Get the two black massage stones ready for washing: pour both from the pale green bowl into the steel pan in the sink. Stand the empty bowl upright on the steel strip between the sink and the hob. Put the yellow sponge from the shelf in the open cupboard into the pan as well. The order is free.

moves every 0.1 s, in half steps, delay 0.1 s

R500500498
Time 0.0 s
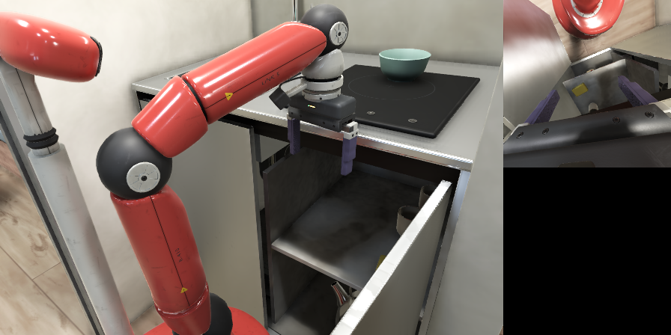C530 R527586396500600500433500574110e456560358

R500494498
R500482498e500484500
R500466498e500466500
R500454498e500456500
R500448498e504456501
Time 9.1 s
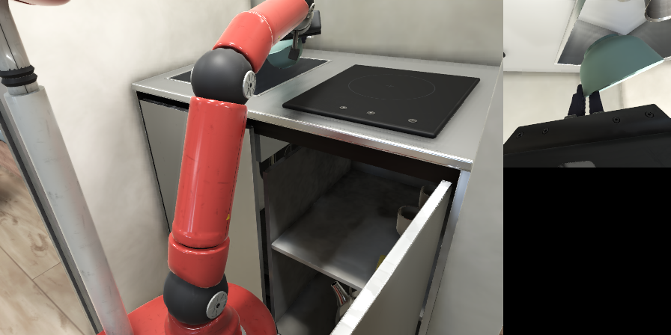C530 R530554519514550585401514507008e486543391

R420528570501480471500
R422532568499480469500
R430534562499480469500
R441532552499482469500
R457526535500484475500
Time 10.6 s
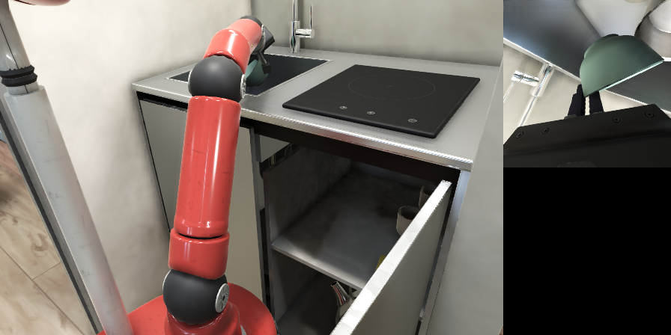C530 R502569544511547588421558479008e482549407

R471504501501484469500
R471502501501484469500
R471502501499484469500
R471500499499484469500
R470502497499484469500
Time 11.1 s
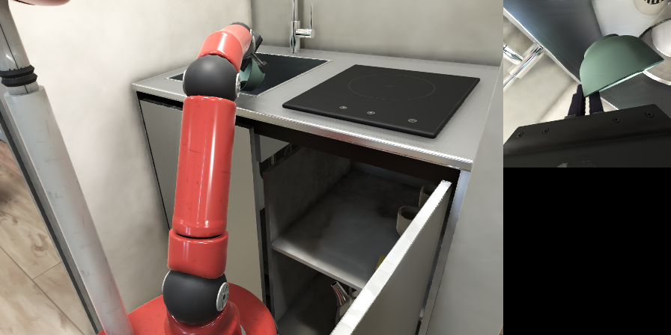C530 R495571546512545589445577469008e479548407

R468502497501484469500
R470500497501484469500
R470502497499484469500
R468502495499484469500
R469502493499484469500
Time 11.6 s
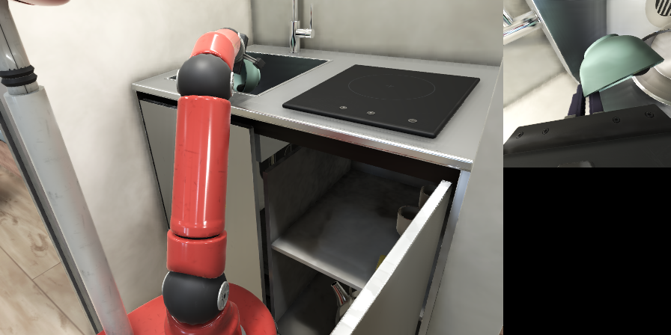C530 R487572546511542590474589462008e477547406

R471502493499484469500
R469504493499484469500
R469506491501484469500
R472504489501484467500
R472506487500484467500
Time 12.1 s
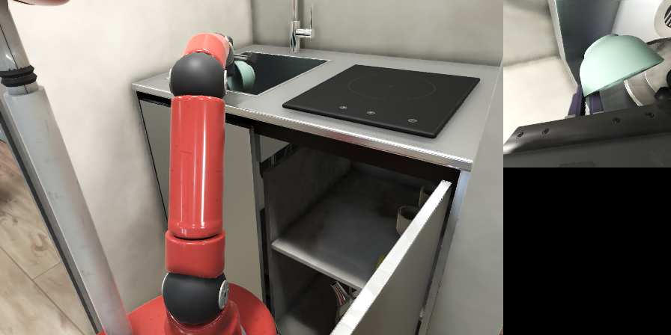C530 R479574545509540591505591460008e474546404

R472508487499484469500
R474506488499484469500
R476506488499484469500
R480504489500486473500
R484504490501490480500
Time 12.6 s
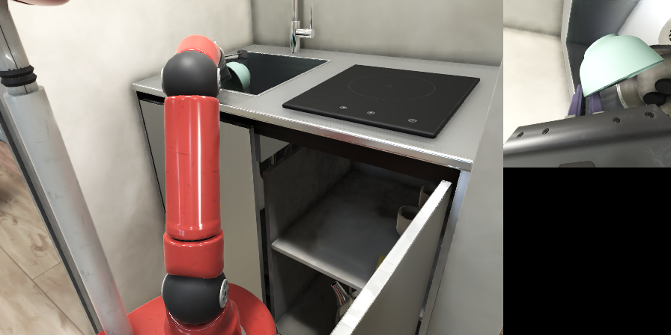C530 R472576542507538592537585462008e472545401

R492502492500494490500
hold
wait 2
R500496498
hold
R500494498
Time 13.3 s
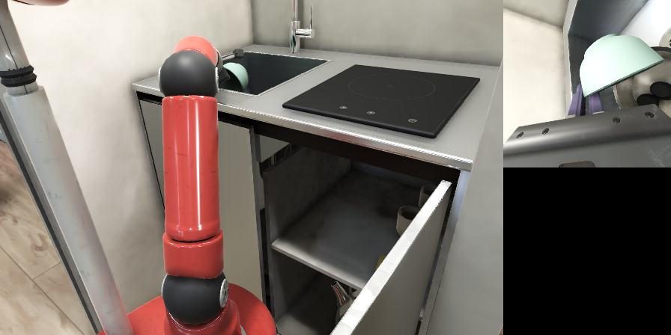C530 R470577541506538592546581464008e471544400

R500494498500500498500
hold
R500498498
hold
R501496496
R506484493503504507500
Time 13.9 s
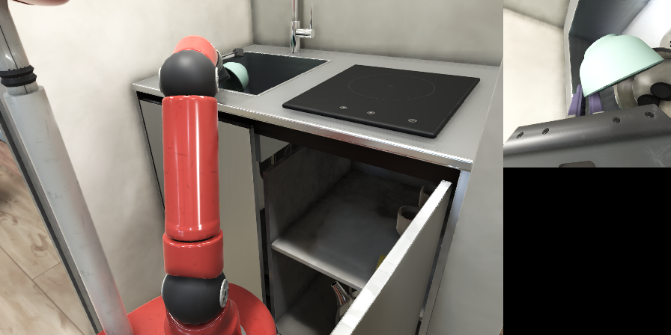C530 R470577542506538592547581464008e471544400

R511472490505508514500
R520464484505514522500
R529464480508518527500
R534468477509520531500
R535470473509520531500
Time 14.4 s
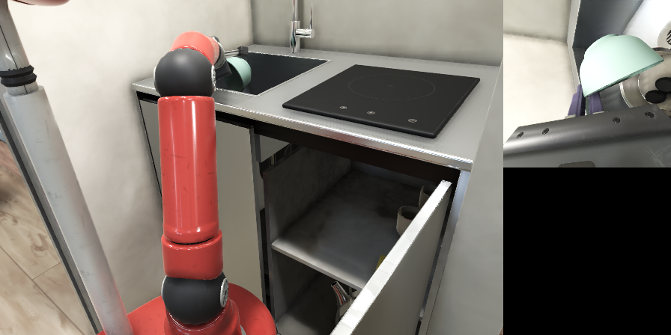C530 R475570538510534593528589464008e470543397

R537472474509520533500
R537474474509520533500
R537480474509520531500
R535478471509522531500
R535478471509522531500
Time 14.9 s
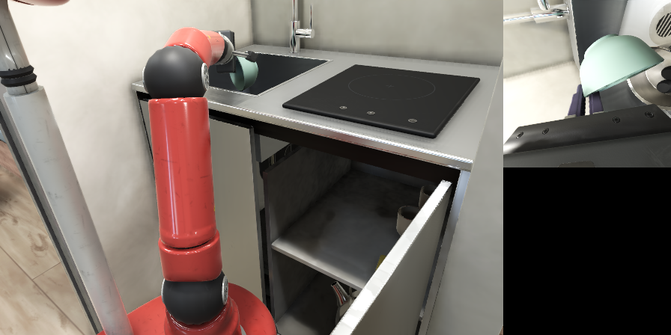C530 R484564532518531594494595470008e468540390

R535478473511522533500
R537480474511520533500
R535480473509520533500
R535480471509522531500
R535482473509522531500
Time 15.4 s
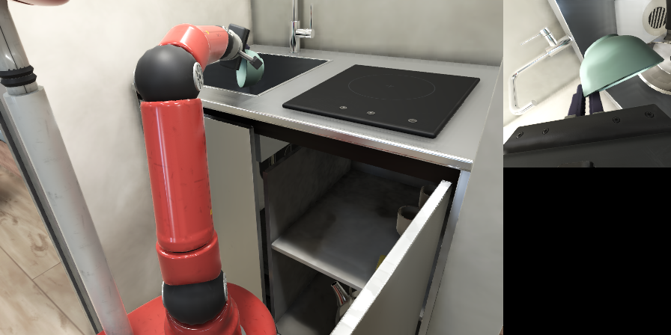C530 R494559525527529592461591483008e466539385

R535482473509520531500
R535482471511520533500
R536482469511522533500
R536484469509522533500
R538484470509520531500
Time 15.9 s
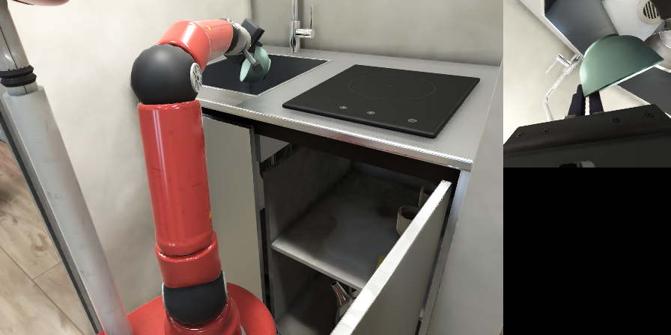C530 R503555518536530588435576501008e466538380

R538486468509520531500
R538488468509522533500
R541488466509522533500
R541490464509522531500
R541492464509520531500
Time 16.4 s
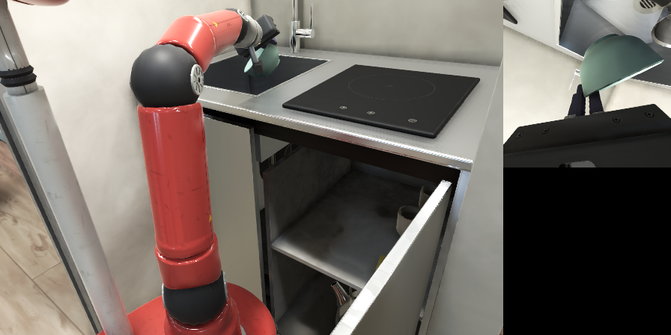C530 R513553510543534584418553520008e468537376

R541494464509520533500
R546494463509522533500
R546496461509522533500
R546500460509522533500
R549502458509522533500
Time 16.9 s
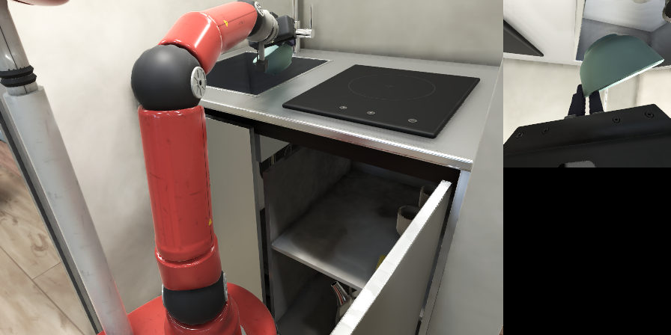C530 R524552501547541578412525541008e469537373

R549504458509520531500
R551506457509520531500
R551510457509522533500
R551516457507522532500
R549520458507520530500
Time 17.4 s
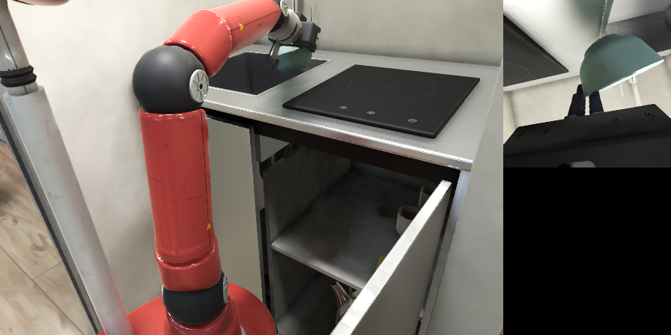C530 R537554490549549572419495558008e470536370

R541522464507516524500
R531524472506512520500
R521524482503510513500
R511524488502506509500
R504522493
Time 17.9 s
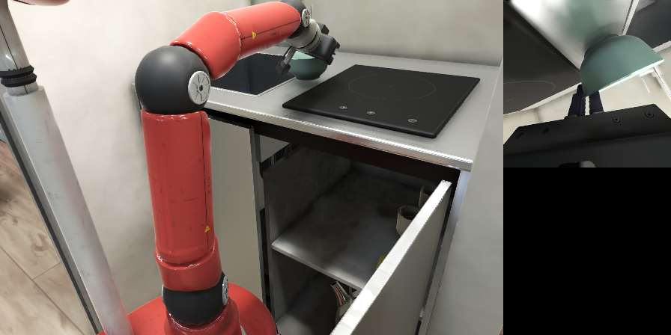C530 R546561483548555569429478567008e471536369

R501520494
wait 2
R498510500
hold
R500498498500500500500
hold
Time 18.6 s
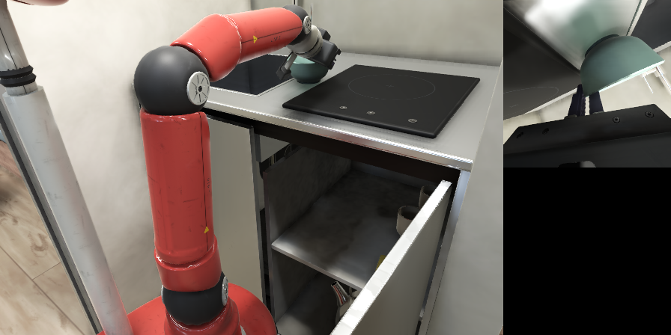C530 R546563482548554569430476567008e471536369

hold
hold
R500500498500500500532
hold
hold
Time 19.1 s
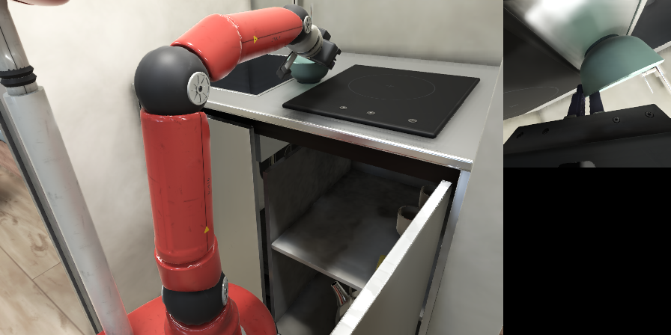C530 R547563482547554569430476567017e471536369

hold
hold
hold
R499496498
R492488490498500500500
R484478482496500499500
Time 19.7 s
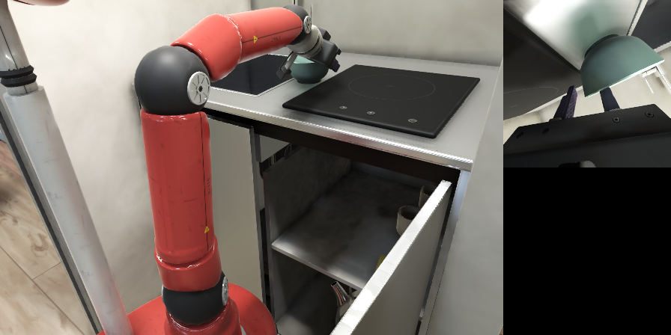C530 R546563482547555569430476567040e471536369

R477464468496500499500
R473454457496500501540
R471456432497504505540
R470466411496510509540
R469482394493512511500
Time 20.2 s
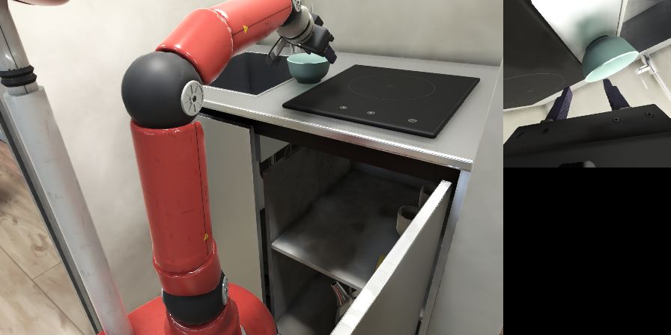C530 R540554470548558566431477569066e470536359

R466496389491510510500
R462510388491510510500
R462516390492510508500
R462522392490512508500e478524419
R462526392488512507500e477528423
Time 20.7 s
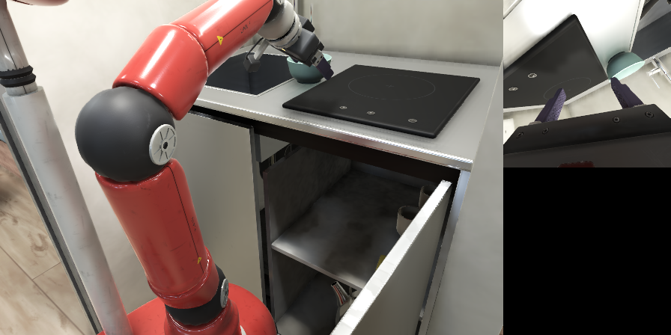C530 R530555442549566557440477577084e464540336

R463532393486514509500e471530430
R465536393486516509500e466530436
R469544396484516508500e464532442
R471552397482518508500e463532448
R478562402479522510500
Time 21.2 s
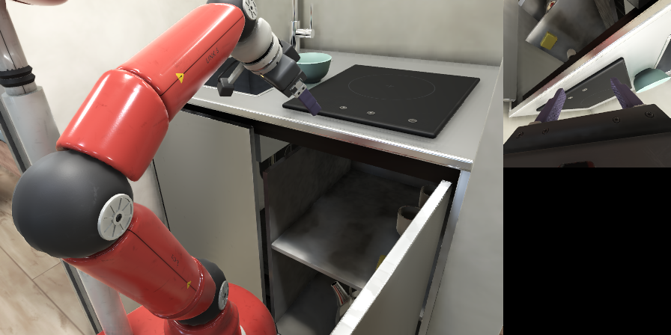C530 R520564414551575542453483587084e456548317

R485570406477524509500
R496580419477524511500
R507584434477524511500
R514572456482520508500
R513554472488514506500e496496509
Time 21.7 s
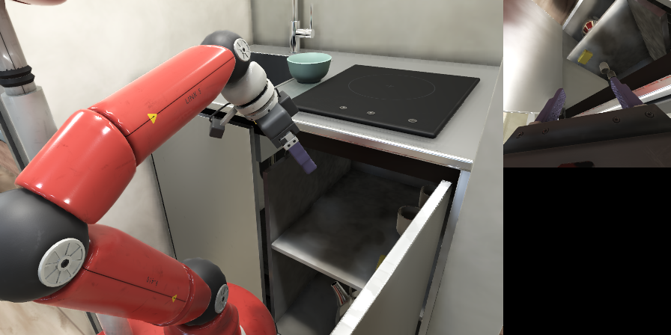C530 R518584393550585516473498596084e446554311

R509530488493506503500
R505510495498502501500
R502500500
hold
hold
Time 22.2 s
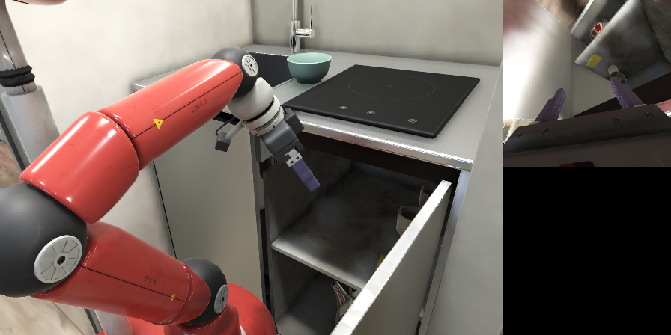C530 R519589391549587510478501597084e445553312

R502500500
R502502500
R503504503
hold
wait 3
R502508500e501508502
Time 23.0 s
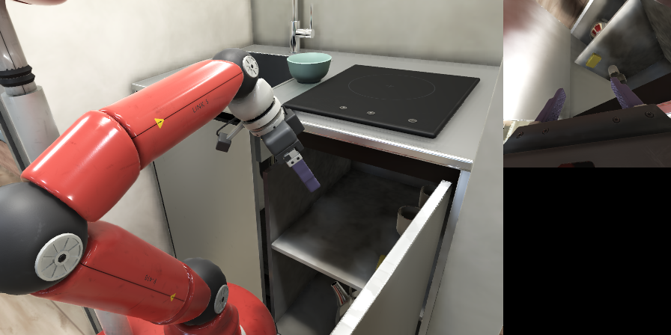C530 R519590391549587510478501597084e445553312

R502518500e501518502
R502532500e501532502
R502542500e500540500
R502552500e500544500
R502550500e500542500
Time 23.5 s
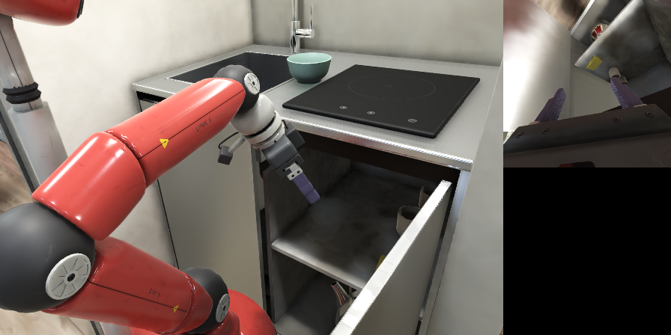C530 R520597391549587510478501597084e446559312

R500546500e500542500
R500542500e500542500
R500542500e500542502
R502540500e500542502
R502540500e502542500
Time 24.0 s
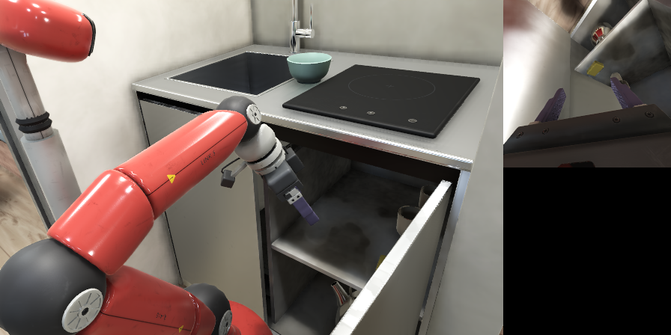C530 R519609391549587510478501597084e445570312

R502542499e502542500
R502542499e500540500
R500542500e500540502
R500540500e500540502
R502540500e502540500
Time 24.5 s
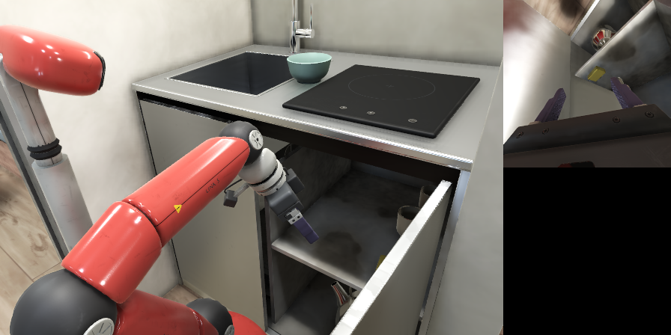C530 R520620391549587510478501597084e445581312

R502538500e502540500
R502540500e501540502
R500536500e500540502
R500528500e501540502
R500516500e501528502
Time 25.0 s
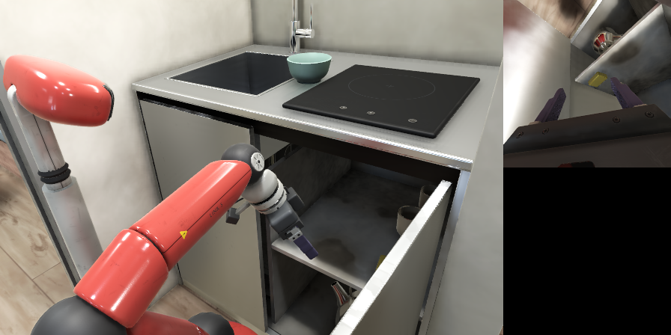C530 R520630391549587510478501597084e445591312

R502506500e502510500
hold
hold
hold
hold
R513510507500504500506
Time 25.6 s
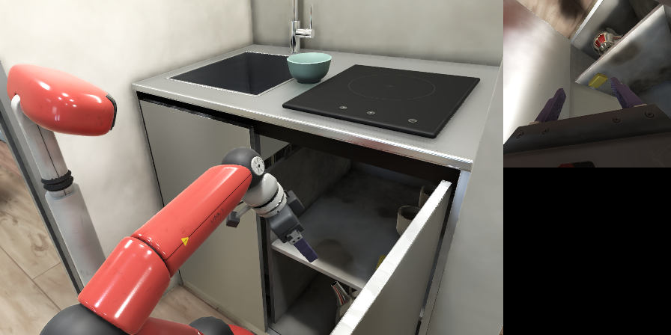C530 R520631391549587510478501597084e446595312

R527522515499510498500
R545538525499516494500
R560548535500520492500
R569556539500522492500
R573558540500524492500
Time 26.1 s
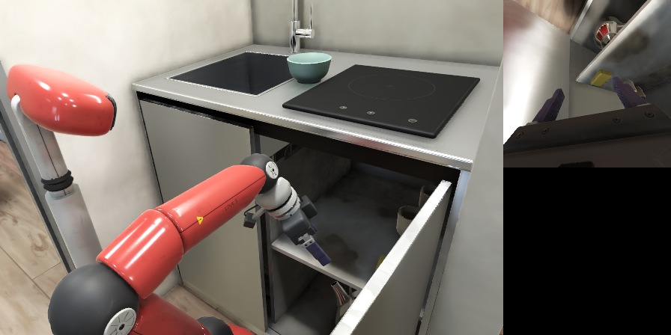C530 R530640397553585503490502599090e447589322

R573560540500526490500
R572560542500526490500
R572560542500524490500
R573558540500524490500
R571558539500524490500
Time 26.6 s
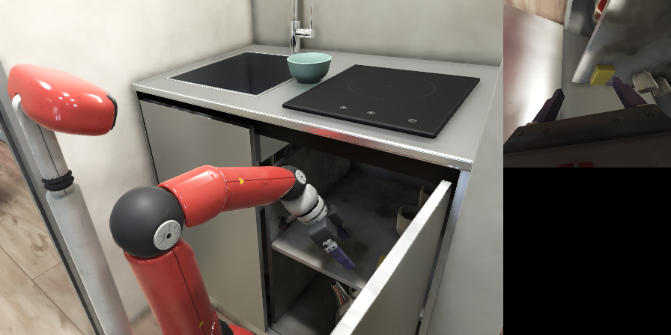C530 R549656407559580490513503599090e458579349

R571558539500524490500
R567556538502524492500
R562550535502522492500
R547536526500516492500
R531524517499510494500
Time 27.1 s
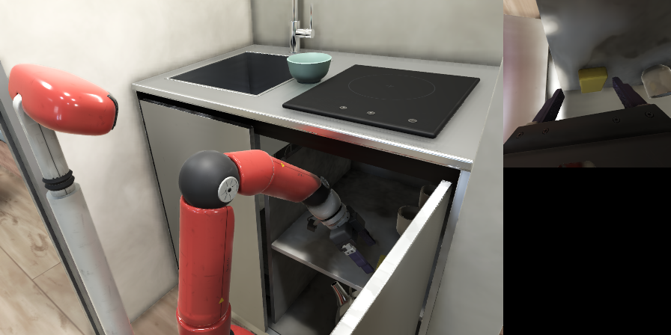C530 R566670417561576477534501594090e477579375

R515510508
hold
hold
hold
hold
hold
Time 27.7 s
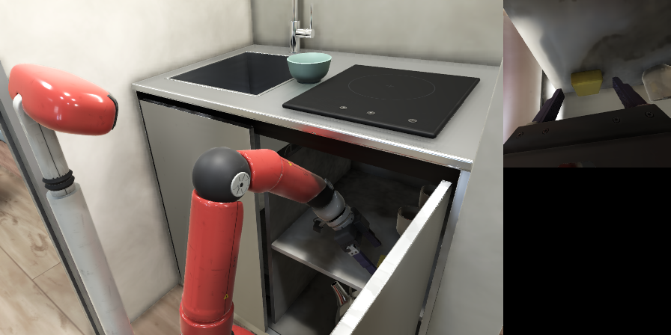C530 R569672418562574475537501593090e482581381

R498498500
R499498498500502500500
R499498498
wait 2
R510504492
R524510487502500500500
R533516481
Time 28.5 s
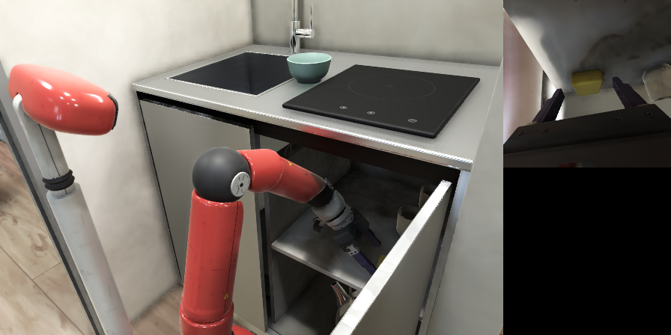C530 R570672418562574474538501593090e482581381

R538518480
R539520481
R538520480
R533516481500498498500
R526512486
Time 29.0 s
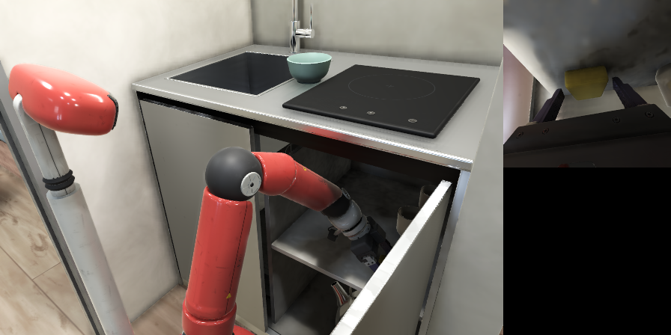C530 R579677413562575475538500593090e487583384

R514506493
R505502497502500500500
hold
R499498498500500500460
R500498498500500500460
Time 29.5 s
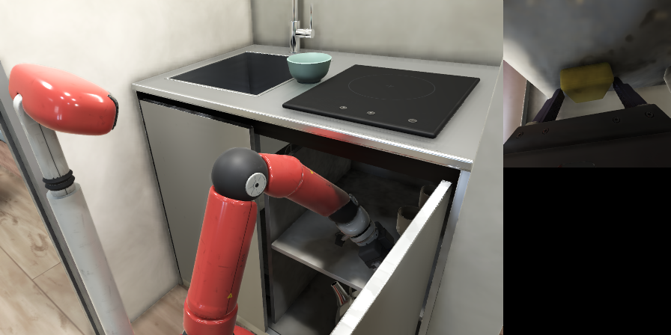C530 R583679411562574476537499593090e489584384

R500498498500500500460
R500498500500500500469
hold
hold
R498498500
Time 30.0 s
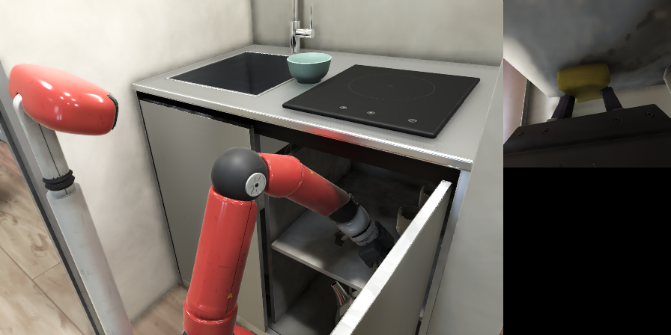C530 R583679411562574476537500593045e489584384

R486484505
R474470513
R470460515
R470464515
R482476508
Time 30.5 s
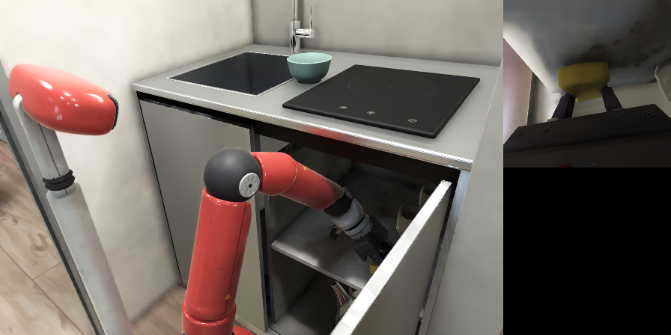C530 R579674413562574476537499593045e486582382

hold
hold
R500500500
R498498500
R484494500500496500500
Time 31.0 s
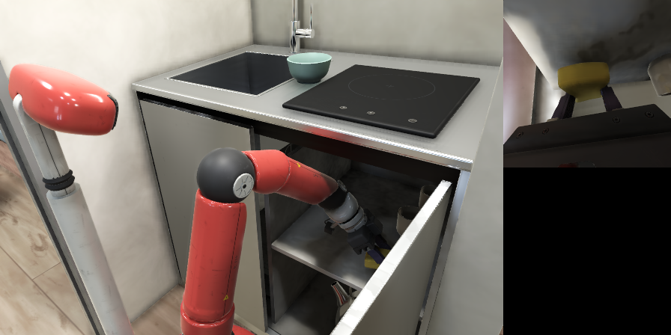C530 R576671415562574476537500593045e484581381

R467486500500490500500
R443476491500480498500
R425470476503472497500
R416466466503468497500
R414464465500468498500
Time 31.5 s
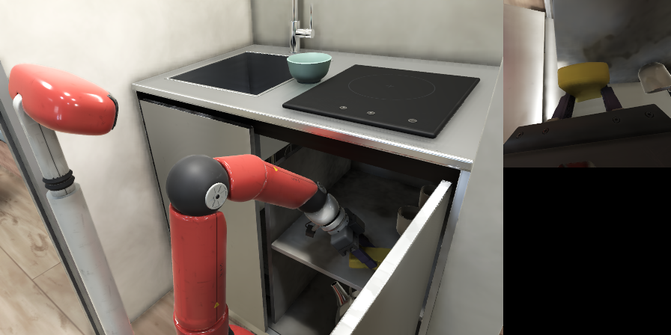C530 R563666412567573487522498598045e473578370

R411458467500468500500e419510380
R411454467497470503500e427522374
R415450470496474509500
R416444474495476511500
R419438479494478515500
